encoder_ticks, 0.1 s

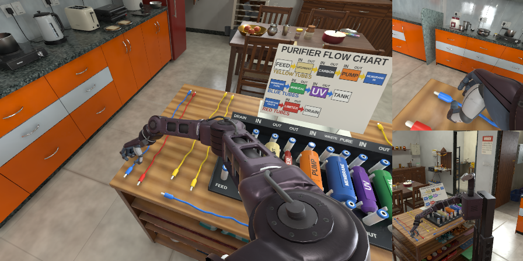R joints 57 36 -74 59 109 -43 -17, 576 -124 31, -24 42 -87, 89 46 -2, 15, tips 14 20 91, 14 59 91, 5 37 62, -8 34 56, -18 33 50. Torso joints 754. Base. Head -41 46. Camera 113 -55 616, 53 -45 -72, -65 -76 0
2698,2459,1208,2724,3291,1562,1849,15,14,20,91,14,59,91,5,37,62,-8,34,56,-18,33,50,754,0,0,2048,1585,2568

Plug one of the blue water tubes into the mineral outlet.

2696,2455,1208,2722,3291,1562,1849,15,14,20,91,14,58,92,5,37,62,-8,34,56,-18,33,50,754,0,0,2048,1585,2568
